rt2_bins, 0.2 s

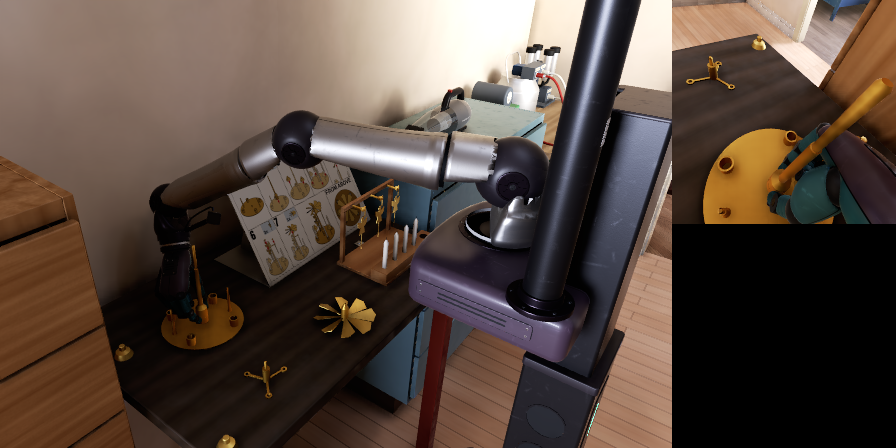R 565 264 32, -20 -28 -94, -45 88 -17, 10, tips 15 29 125, 15 65 126, 6 44 74, -10 40 66, -21 39 59. Base. Camera -196 796 740, 53 -69 -49, -79 -62 2

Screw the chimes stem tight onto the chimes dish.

0 128 128 128 128 127 126 255 129 138 124 130 119 124 128 128 126 128 128 126 129 128 126 128 128 128
